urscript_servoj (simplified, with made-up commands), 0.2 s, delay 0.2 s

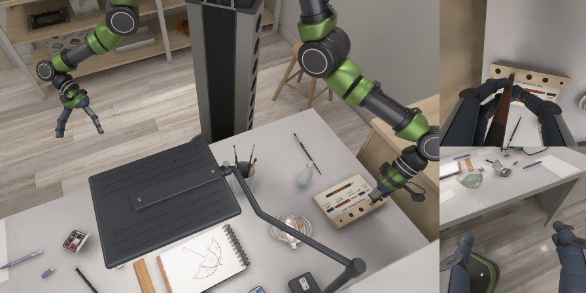R joints 58 1 65 43 -110 -14, 380 -369 94, 66 35 -67, 45 -89 -3, 126, tips 0 -75 146, 12 74 147, -12 74 147. L joints 72 18 59 31 -92 69, 258 639 102, -11 1 -99, 79 -60 -10, 0, tips 0 6 145, 12 -15 147, -12 0 143. Torso joints 797. Base. Camera 829 384 922, -55 -25 -80, -38 93 -3
right: servoj([1.0067, 0.0202, 1.1324, 0.7434, -1.9218, -0.2383])
right: rq_move(0)
right: set_thumb([0.000, -0.075, 0.146])
right: set_index([0.012, 0.074, 0.147])
right: set_middle([-0.012, 0.074, 0.147])
left: servoj([1.2626, 0.3207, 1.0249, 0.5465, -1.6088, 1.1999])
left: rq_move(255)
left: set_thumb([0.000, 0.006, 0.145])
left: set_index([0.012, -0.015, 0.147])
left: set_middle([-0.012, 0.000, 0.143])
set_torso([0.797])
set_base([0.000, 0.000, 0.0000])

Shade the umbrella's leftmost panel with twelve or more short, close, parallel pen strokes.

right: servoj([1.0061, 0.0210, 1.1311, 0.7435, -1.9210, -0.2383])
left: servoj([1.2712, 0.1904, 1.2044, 0.5677, -1.1210, 2.0361])
left: rq_move(254)
left: set_thumb([0.000, -0.004, 0.139])
left: set_index([0.012, -0.003, 0.142])
left: set_middle([-0.012, 0.001, 0.142])
